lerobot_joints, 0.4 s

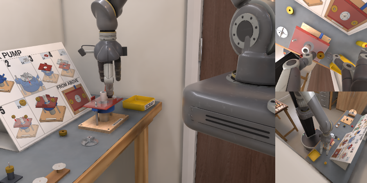R joints 19 32 23 107 -31 52 41, 586 1 931, 0 1 -100, 76 -65 0, 30, tips 0 -28 176, 30 123 159, 0 26 178, -30 125 157. Torso joints 770. Base. Camera -166 600 1192, 69 -67 -27, -70 -71 -1
{"j1.pos": 18.9, "j2.pos": 32.4, "j3.pos": 23.4, "j4.pos": 106.7, "j5.pos": -30.8, "j6.pos": 51.7, "j7.pos": 40.8, "grip.pos": 20, "thumb_x.pos": 0.0, "thumb_y.pos": -27.5, "thumb_z.pos": 175.8, "index_x.pos": 30.3, "index_y.pos": 123.0, "index_z.pos": 158.6, "middle_x.pos": 0.0, "middle_y.pos": 25.9, "middle_z.pos": 178.0, "ring_x.pos": -30.3, "ring_y.pos": 124.8, "ring_z.pos": 156.7, "t1.pos": 769.7, "forward.pos": 0.0, "left.pos": 0.0, "turn_left.pos": 0.0}

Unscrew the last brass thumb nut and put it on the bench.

{"j1.pos": 19.0, "j2.pos": 32.4, "j3.pos": 23.5, "j4.pos": 106.7, "j5.pos": -30.9, "j6.pos": 51.7, "j7.pos": 40.5, "grip.pos": 14, "thumb_x.pos": 0.0, "thumb_y.pos": -22.5, "thumb_z.pos": 175.8, "index_x.pos": 30.3, "index_y.pos": 124.4, "index_z.pos": 157.2, "middle_x.pos": 0.0, "middle_y.pos": 20.9, "middle_z.pos": 178.0, "ring_x.pos": -30.3, "ring_y.pos": 124.8, "ring_z.pos": 156.7, "t1.pos": 769.7, "forward.pos": 0.0, "left.pos": 0.0, "turn_left.pos": 0.0}
